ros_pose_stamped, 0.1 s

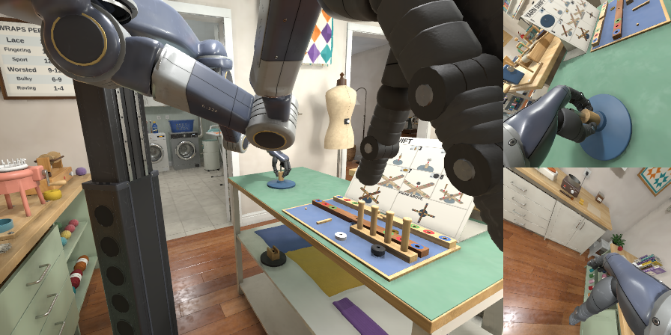R 468 -394 332, 2 1 -100, 41 -91 0, 96, tips 15 -12 123, 21 106 124, 4 106 125, -13 107 122, -28 104 102. L 216 682 59, 0 0 -100, -97 24 0, 20, tips 16 -29 124, 24 -65 125, 5 -64 125, -10 -42 56, -22 -42 51. Base. Camera 409 -523 375, -27 94 -22, 96 27 -4
right_pose: {position: {x: 0.4677, y: -0.3942, z: 0.3325}, orientation: {x: -0.978, y: -0.209, z: -0.009, w: 0.004}}
right_gripper: {position: 0.0960}
right_thumb: {thumb_x: 0.0149, thumb_y: -0.0120, thumb_z: 0.1231}
right_index: {index_x: 0.0211, index_y: 0.1056, index_z: 0.1242}
right_middle: {middle_x: 0.0039, middle_y: 0.1063, middle_z: 0.1253}
right_ring: {ring_x: -0.0125, ring_y: 0.1067, ring_z: 0.1216}
right_little: {little_x: -0.0281, little_y: 0.1044, little_z: 0.1022}
left_pose: {position: {x: 0.2161, y: 0.6817, z: 0.0592}, orientation: {x: 0.618, y: -0.786, z: 0.000, w: 0.000}}
left_gripper: {position: 0.0203}
left_thumb: {thumb_x: 0.0162, thumb_y: -0.0291, thumb_z: 0.1241}
left_index: {index_x: 0.0236, index_y: -0.0645, index_z: 0.1247}
left_middle: {middle_x: 0.0054, middle_y: -0.0643, middle_z: 0.1248}
left_ring: {ring_x: -0.0101, ring_y: -0.0425, ring_z: 0.0560}
left_little: {little_x: -0.0219, little_y: -0.0418, little_z: 0.0511}
base: {forward: 0.0000, left: 0.0000, turn_left: 0.000}

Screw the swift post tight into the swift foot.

right_pose: {position: {x: 0.4677, y: -0.3940, z: 0.3326}, orientation: {x: -0.978, y: -0.209, z: -0.009, w: 0.004}}
left_pose: {position: {x: 0.2170, y: 0.6827, z: 0.0597}, orientation: {x: 0.632, y: -0.775, z: 0.000, w: 0.001}}
left_gripper: {position: 0.0065}
left_thumb: {thumb_x: 0.0157, thumb_y: -0.0316, thumb_z: 0.1231}
left_index: {index_x: 0.0236, index_y: -0.0641, index_z: 0.1242}
left_middle: {middle_x: 0.0054, middle_y: -0.0634, middle_z: 0.1243}
left_ring: {ring_x: -0.0106, ring_y: -0.0420, ring_z: 0.0565}
left_little: {little_x: -0.0212, little_y: -0.0410, little_z: 0.0517}
